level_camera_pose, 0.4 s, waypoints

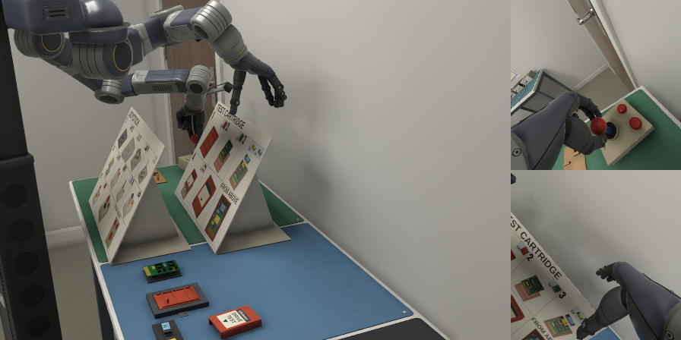R -16 344 1421, 0 100 0, 80 0 60, 96, tips 15 -12 123, 21 106 124, 4 106 125, -13 107 122, -28 104 102. L -209 556 1892, 1 100 0, 41 0 -91, 30, tips 15 -23 125, 24 -68 126, 6 -69 126, -10 -40 66, -21 -39 59. Base. Camera 666, -1 34 94, 100 4 0
R496586605500600500580500560096t500500500i500500500m500500500r500500500l500500500 L448639723501600500541500409030t500500500i500500500m500500500r500500500l500500500 B500500500

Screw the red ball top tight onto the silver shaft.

L448639723501600500486500401013t500487497i500507498m500505498r500500498l500500498
